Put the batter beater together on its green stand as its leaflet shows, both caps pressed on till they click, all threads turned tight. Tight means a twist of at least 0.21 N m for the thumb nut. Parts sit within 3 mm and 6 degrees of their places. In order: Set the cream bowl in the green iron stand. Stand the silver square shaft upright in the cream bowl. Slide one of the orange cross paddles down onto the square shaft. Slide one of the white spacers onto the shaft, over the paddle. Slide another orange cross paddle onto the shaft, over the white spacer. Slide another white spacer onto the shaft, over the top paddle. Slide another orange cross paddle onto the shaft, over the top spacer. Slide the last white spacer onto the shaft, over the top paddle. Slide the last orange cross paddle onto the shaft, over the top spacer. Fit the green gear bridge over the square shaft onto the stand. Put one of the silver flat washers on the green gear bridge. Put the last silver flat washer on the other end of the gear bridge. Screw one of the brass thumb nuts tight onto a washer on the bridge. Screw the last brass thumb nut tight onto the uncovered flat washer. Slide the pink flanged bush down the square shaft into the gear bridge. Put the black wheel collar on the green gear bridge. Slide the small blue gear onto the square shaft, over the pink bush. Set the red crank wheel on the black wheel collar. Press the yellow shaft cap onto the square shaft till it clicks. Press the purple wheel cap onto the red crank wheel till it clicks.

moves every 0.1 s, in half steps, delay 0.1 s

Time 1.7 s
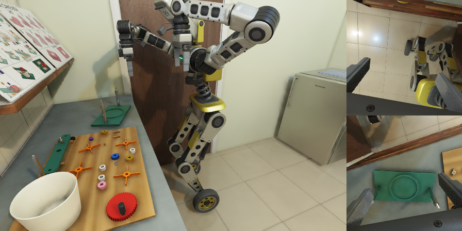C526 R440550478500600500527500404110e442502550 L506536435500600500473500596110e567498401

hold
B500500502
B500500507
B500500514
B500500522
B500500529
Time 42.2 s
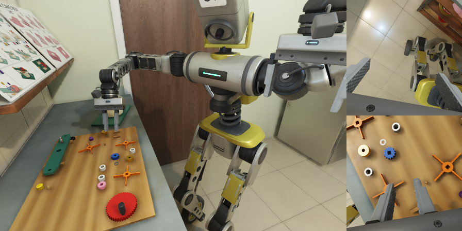C526 R434591391501591458400500497031e439537486 L563536334500600500432500573110e633499332

R510522390494500501500
R508524391494498501500
R509528397494498501500
R505528417
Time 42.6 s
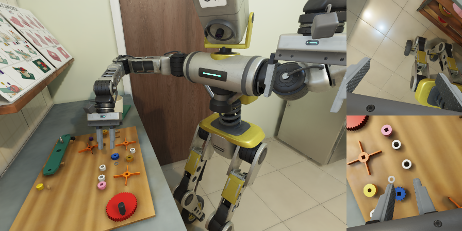C526 R436596370502589455400500496031e431539464 L563536334500600500432500573110e633499332

R503526442
R500516470498500501500
hold
R500500500
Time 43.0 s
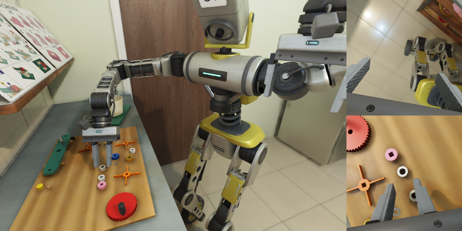C526 R436601359502588453400500496031e431541456 L563536334500600500432500573110e633499332

hold
R499502498
R501514487
R503526472499500498500
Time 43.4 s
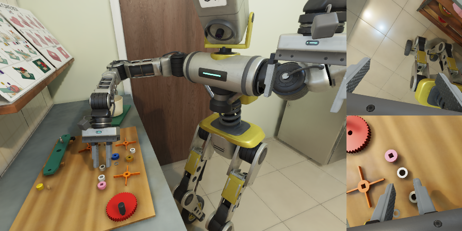C526 R436601359502588453400500496031e431542455 L563536334500600500432500573110e633499332

R503530468
R502522471
R502512484
R500504496
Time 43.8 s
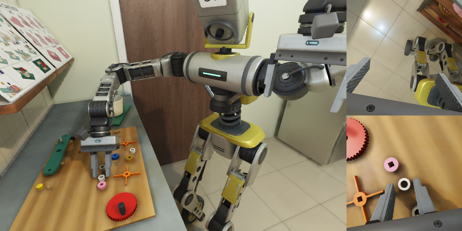C526 R437606353502588453400501496031e431545449 L563536334500600500432500573110e633499332

hold
hold
R500500500500500500469
hold
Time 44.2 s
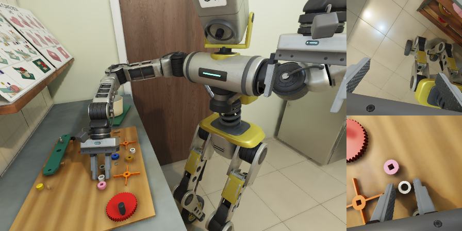C526 R437607353502588453400500496026e431545450 L563536334500600500432500573110e633499332

hold
hold
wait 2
R497480508
R494460520
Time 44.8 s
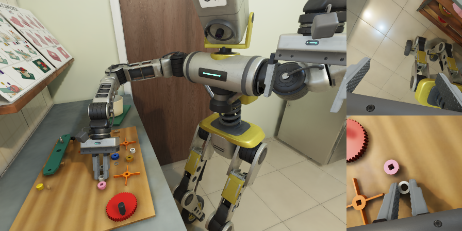C526 R437605353502588453400500496018e431544450 L563536334500600501432500573110e633499332

R489456544
R483464571
R478468593e510478596
R478472604e519480601
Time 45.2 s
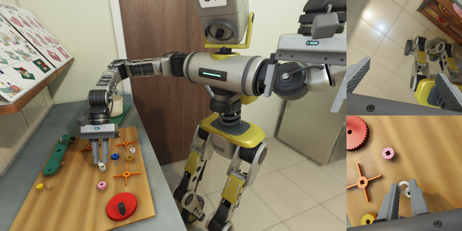C526 R433597367502588453400500496018e432540465 L563536334500600501432500573110e633499332

R477474606e528484602
R476474607502498499500e536486600
R476472607e544488599
R476470607500498500500e551488595
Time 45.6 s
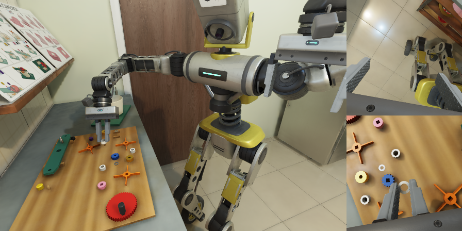C526 R428591390502588453400500495018e439537487 L563536334500600501432500573110e633499332

R476468607
R475468605
R475466605
R475464605
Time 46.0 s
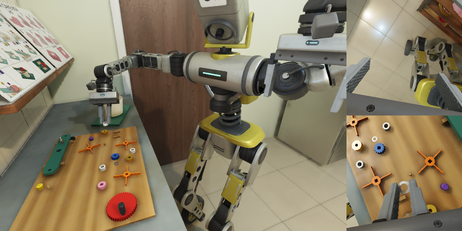C526 R423584413503588452400500495018e453535505 L563536334500600501432500573110e633499332

R475464605502498499500
R476462603
R473462602e549506535
R473462602e544508531
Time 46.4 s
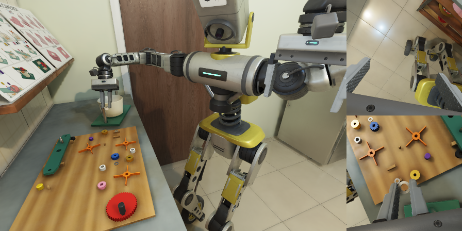C526 R418576436503588453400500494018e465534514 L563536334500600500432500573110e633499332

R472462604e538508522
R472464604500498500500e529506516
R470470605
R469472602
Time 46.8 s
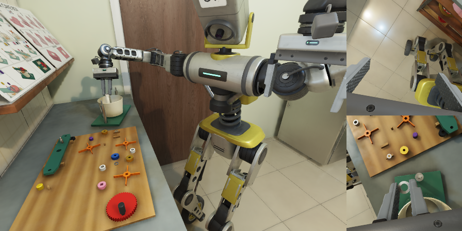C526 R412568458504588452400500493018e472536518 L563536334500600500432500573110e633499332

R473482591
R476494579
R483512556
R490522533
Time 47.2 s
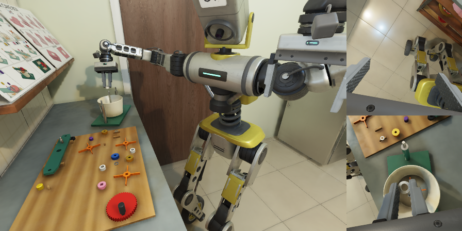C526 R407566475504588452400500493018e473535519 L563536334500600500432500573110e633499332

R495518513
hold
hold
hold
hold
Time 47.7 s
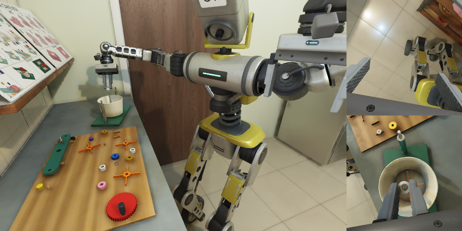C526 R407568477504588453400500493018e473535519 L563536334500600500432500573110e633499332

hold
R499500498
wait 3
R500502500
R500506500
R500512500
R500514500
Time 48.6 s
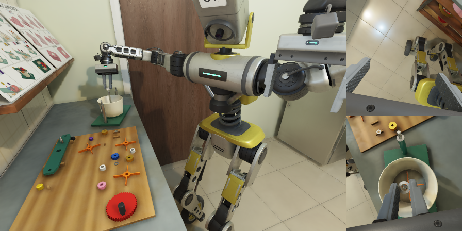C526 R406570476504588453400500493018e473535519 L563536334500600500432500573110e633499332

R500510500
hold
hold
hold
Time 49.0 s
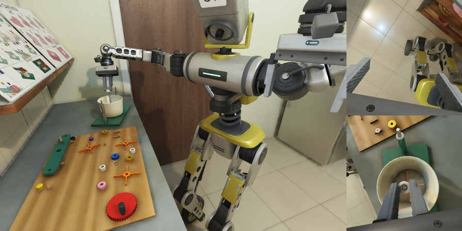C526 R406571476504588453400500493018e474535519 L563536334500600500432500573110e633499332

R500522500e503508501 Le499500498
R500544500e505510502
R500558500
R501562502
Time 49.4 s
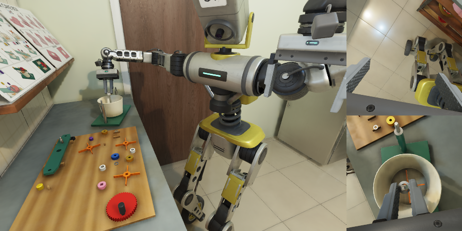C526 R406579476504588453400500493018e474536520 L563536334500600500432500573110e633499332

R501564502
R500562500
R500554500
R500542500
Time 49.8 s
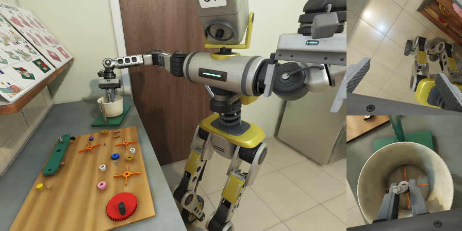C526 R407592476504588453400500493018e474536520 L563536334500600500432500573110e633499332

R500530500
R500520500
R500510500
hold
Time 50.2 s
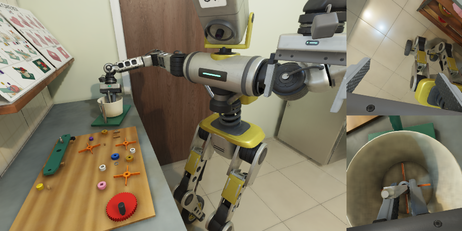C526 R407597477504588453400500493018e474537519 L563536334500600500432500573110e633499332

hold
R500502500500500500510
hold
R500500500
hold
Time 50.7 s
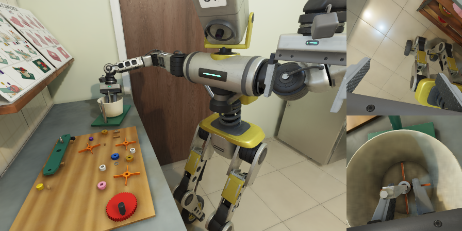C526 R407597477504588453400500493028e474537519 L563536334500600500432500573110e633499332

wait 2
R500474500e503506501
R500448500
R500436496
R501438487
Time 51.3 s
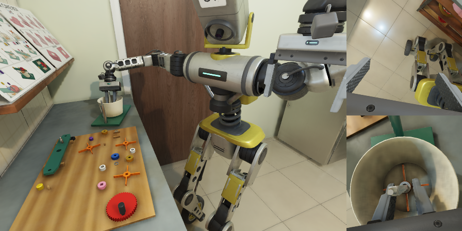C526 R407590476503588453400500493028e475537520 L563536334500600500432500573110e633499332

R502440464502498499500
R505442438504496500500
R513448420504498500500
R520454408504498500500
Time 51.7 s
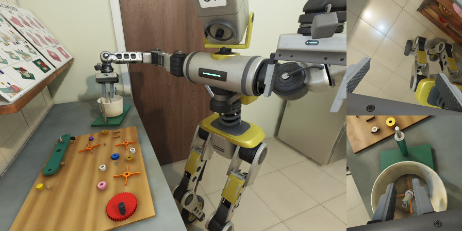C526 R407577467504589455400500492028e471535518 L563536334500600500432500573110e633499332

R529464402504498500500e469500485
R537474400506496499500e468500482
R544484402504496500500e464498479
R548494402504498500490e463496477
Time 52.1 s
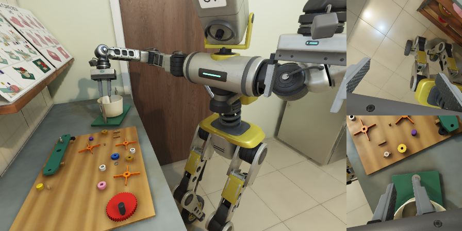C526 R414570446505591459401501490028e464535514 L563536334500600500432500573110e633499332

R552504405504498500500e462498473
R554512406505498502500
R557520407504498500500
R556524409504498500500
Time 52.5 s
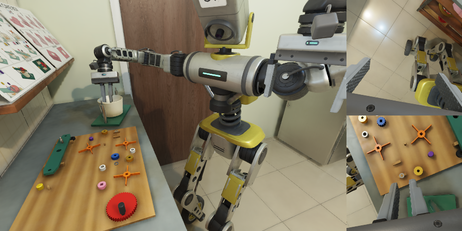C526 R425571426504593463401500488018e455534507 L563536334500600500432500573110e633499332

R554530410504496500500
R554532410504496500500
R554536410504498500500e442502425
R552536411504498500500e442500414
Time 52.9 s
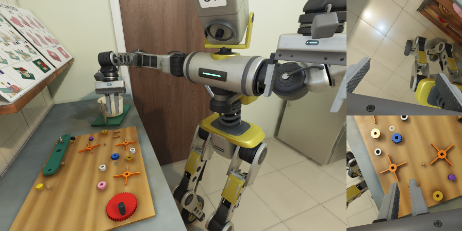C526 R437578406505594466401500486018e443535493 L563536334500600500432500573110e633499332

R548538411505498502500e447504405
R544540408505498502500e453508399
R542540407504498500500e462512390
R539542406504498500500e471512386
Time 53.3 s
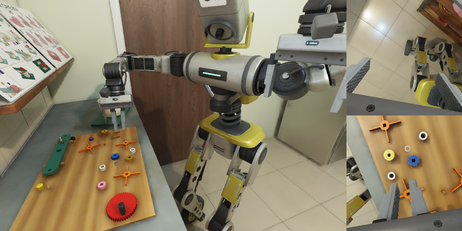C526 R447586387505595471401500484018e433536471 L563536334500600500432500573110e633499332

R534548410504498500500
R529550417505496502500
R521550438
R513544459
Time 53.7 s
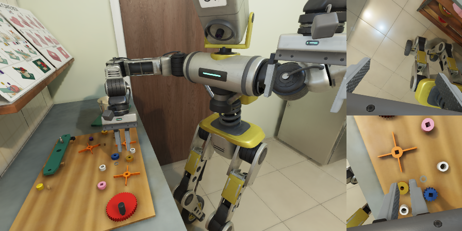C526 R454596368505597475402500482018e430540449 L563536334500600500432500573110e633499332

R505526482
R500510496
hold
hold
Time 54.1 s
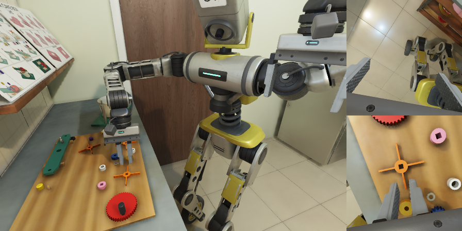C526 R455601364505597474402500482018e431542447 L563536334500600500432500573110e633499332

hold
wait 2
R501498502
hold
hold
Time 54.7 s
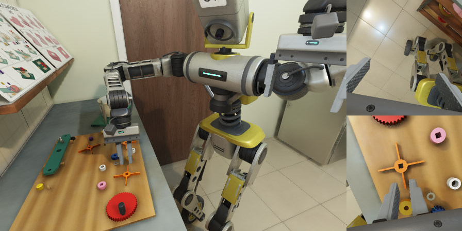C526 R455601365505597474402500482018e431542447 L563536334500600500432500573110e633499332

hold
R500514496
R502528490500502500500
R502530490
R501524493
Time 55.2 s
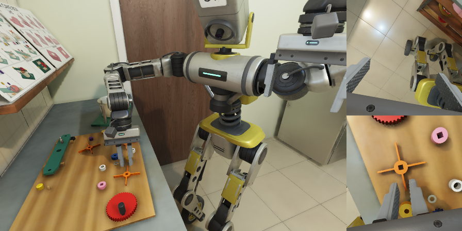C526 R456605363504597474401500483018e431544446 L563536334500600500432500573110e633499332

R501514497
hold
hold
R500500500500500500482
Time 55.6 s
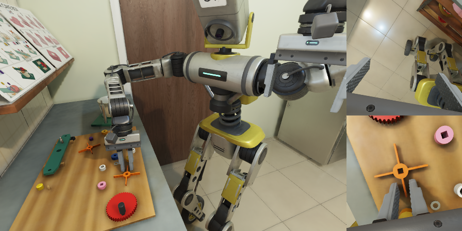C526 R456607363504597474401500483018e431545445 L563536334500600500432500573110e633499332

hold
hold
hold
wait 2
R496480506
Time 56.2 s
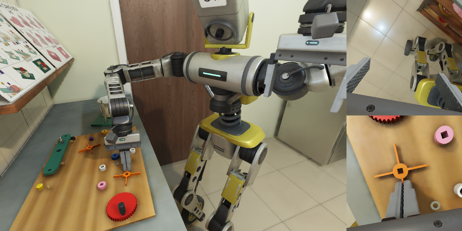C526 R456607363504597474401500483002e431545445 L563536334500600500432500573110e633499332

R492462517
R484456538500502500500
R477460561502504499500
R468466580502504499500
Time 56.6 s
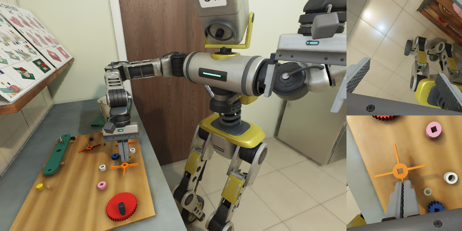C526 R453599371504597474401500484002e431541454 L563536334500600501432500573110e633499332

R463472593500504500500
R463476598500504500500e520482609
R463476598500504500500e529480605
R462476596502504499500
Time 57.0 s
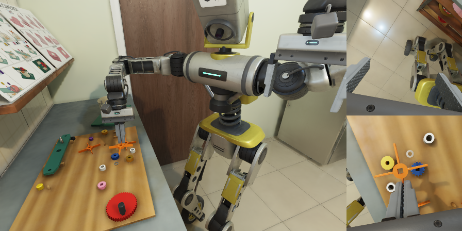C526 R445593391503596474401500487002e435537477 L563536334500600501432500573110e633499331

R462474596502504499500
R462472596500504500500
R464472597500504500500
R464470595500504500500
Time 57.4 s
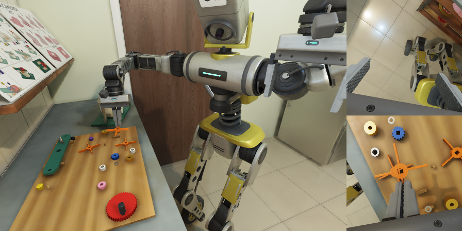C526 R437587412503596474400500490002e446535498 L563536334500600501432500573110e633499332

R461468594502506499500
R461466594
R463466593500504500500
R463466593500504500500e554504544
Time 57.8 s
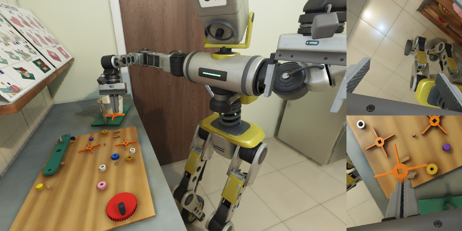C526 R429580432502596474400500494002e460534511 L563536334500600501432500573110e633499332

R463464593503504501500e546508534
R461464594503504501500e540508526
R461464594500506500500e535506519
R460468592
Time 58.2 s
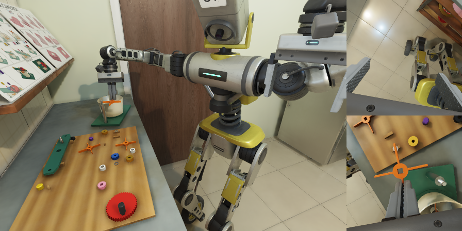C526 R420572452501596474400500497002e469535517 L563536334500600500432500573110e633499332

R458468593500504500500
R457472596503504501500
R458478593503504501500
R462488582502504499500e501502497
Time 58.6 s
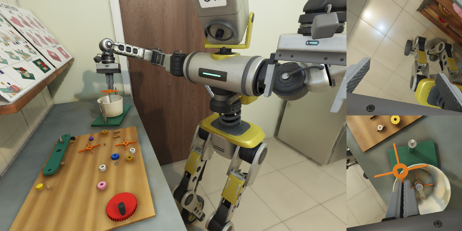C526 R412566472500596474400500500002e473535519 L563536334500600500432500573110e633499332

R468498567500504500500e497504499
R478514545
R488524527
R494518511
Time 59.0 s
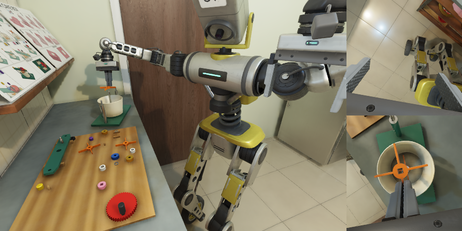C526 R407569484500596474400500501002e473536519 L563536334500600500432500573110e633499332

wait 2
R500500500
hold
R500504500
R502506499500502500500
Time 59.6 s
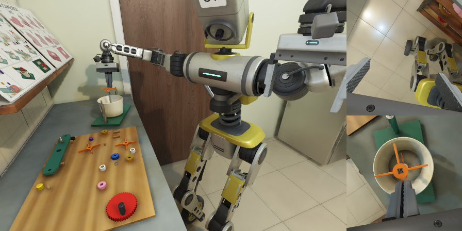C526 R406569484499596474400500501002e473536519 L563536334500600500432500573110e633499332

R502510499
R500514500
hold
R500504500
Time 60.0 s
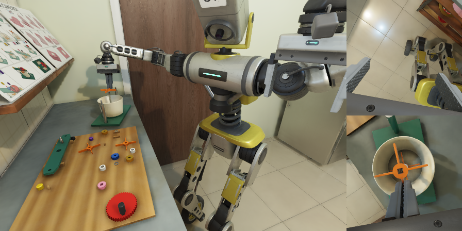C526 R407572484499596474400500502002e474536519 L563536334500600500432500573110e633499332

hold
hold
R500510500
R500520500
R500536500
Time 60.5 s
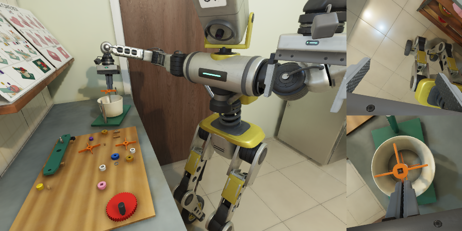C526 R407573484499597474400500502002e474536520 L563536334500600500432500573110e633499332

R500550500
R500562500
R500566500e504508500
R500560500
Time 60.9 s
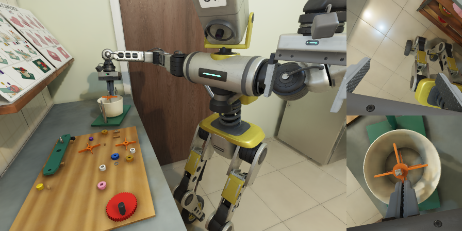C526 R407584484500597474400500502002e476536520 L563536334500600500432500573110e633499332

R500548500
R500534500
R500522500
hold
